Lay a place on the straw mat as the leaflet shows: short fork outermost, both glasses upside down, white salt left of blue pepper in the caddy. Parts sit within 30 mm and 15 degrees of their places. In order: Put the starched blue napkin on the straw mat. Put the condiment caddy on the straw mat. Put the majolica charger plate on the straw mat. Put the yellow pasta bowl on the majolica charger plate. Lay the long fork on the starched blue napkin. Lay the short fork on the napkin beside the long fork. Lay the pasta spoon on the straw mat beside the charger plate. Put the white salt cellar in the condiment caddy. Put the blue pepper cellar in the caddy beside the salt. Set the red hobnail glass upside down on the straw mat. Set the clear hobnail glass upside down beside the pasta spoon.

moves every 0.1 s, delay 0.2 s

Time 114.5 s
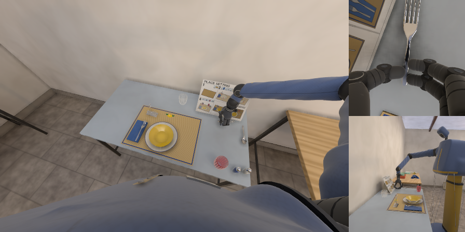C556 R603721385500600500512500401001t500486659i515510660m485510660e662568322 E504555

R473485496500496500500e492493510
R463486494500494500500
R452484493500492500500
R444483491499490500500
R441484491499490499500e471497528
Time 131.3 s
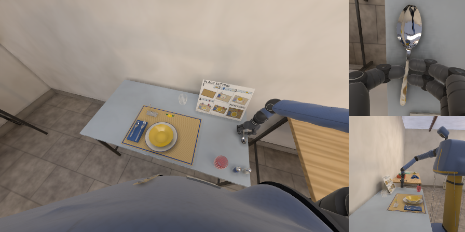C555 R646727358500600500404500529004t500485659i515512660m485512660e686577279 E504555

R493478498499495500500
R485479497500490500500
R477482495500485500500
R470483494500480500500
R461484493499474500500e496495513
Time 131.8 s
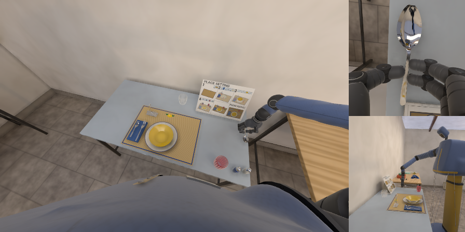C555 R641717357500600500401500516004t500485659i515512660m485512660e687573278 E504555

R455484491499469500500e494496517
R453486490500467500500e493499517
R453488489500466500500e493502516
R454490490500467500500e491501520
R454491491499466500500
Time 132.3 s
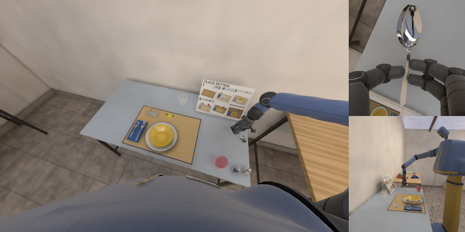C556 R621710353500600500405500468004t500485659i515512660m485512660e685572285 E504555

R455493491499467500500
R455494490499467500500
R455495490500467500500
R456496491500467500500e484504527
R455496490500466501500e481502529
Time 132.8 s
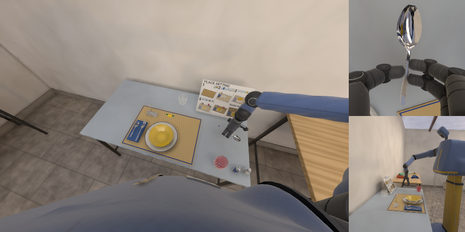C556 R596707348501600500445500416004t500485659i515512660m485512660e678573298 E504555

R457496491500467501500
R456497491500467500500
R456499490499467500500
R454499490499466500500
R454499490500466500500e472505533
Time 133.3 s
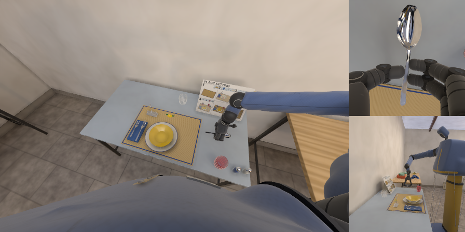C556 R576706344500600500497500400004t500485659i515512660m485512660e667576314 E504555

R453500490500467500500e469506534
R452501490500467500500e465508534
R450503489500467500500e461510534
R448505489500467500500e459511534
R445509489500466501500e453514533
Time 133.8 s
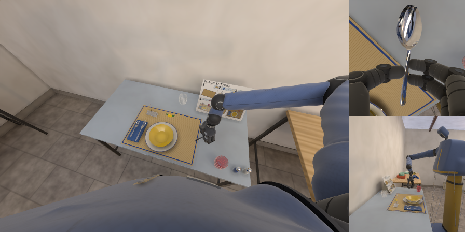C556 R552707339500600499555499417004t500485659i515512660m485512660e648580333 E504555

R445511488500467500500
R452513489501472500500
R461515491501478500500
R473518494500485501500
R482520496500490501500
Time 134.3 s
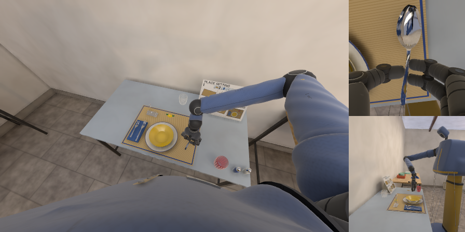C556 R525714334501600500593499462004t500485659i515512660m485512660e623588348 E504555

R491522497
R496520498
R499515499
R499511499
R499509499
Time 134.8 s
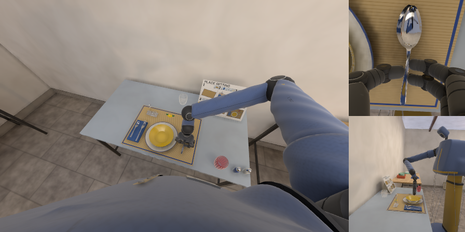C556 R520724333500600499596500471004t500485659i515512660m485512660e618596348 E504555

R499508500e500503499
R500504500
Ri500497497m500499500
R499499499
hold
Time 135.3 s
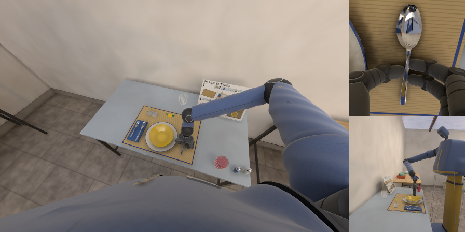C556 R520728333500600499596500470004t500485659i515512660m485512660e618597348 E504555

hold
hold
R499498499500499499500t500501500i500499500
Rt500499500i500499500m500499500
Rt500498500i500501500m500502500
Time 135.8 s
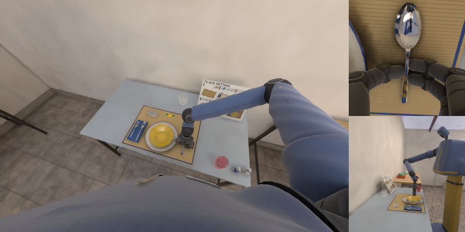C556 R520728333500600499596500471004t500485659i515511659m485512660e617597348 E504555

Rt500497500i500503500m500503500
Ri500504500m500504500
Ri500503500m500504500
Ri500502500
Ri500502501m500501500
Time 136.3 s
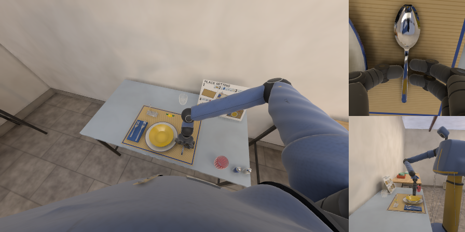C556 R520728333500600499596500471011t500482659i515515660m485516660e617597348 E504555

R499496500
R499491500
R499486498i500501500
R499485495
R498488489
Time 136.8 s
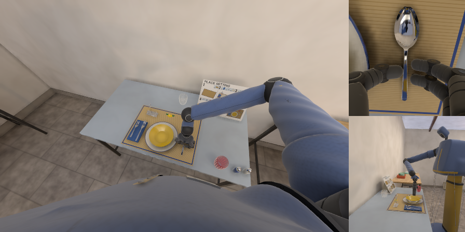C556 R520725333500600500596500471013t500482659i515517660m485517660e617596349 E504555

R498494481
R498499474
R497500471
R497501472
R497502473
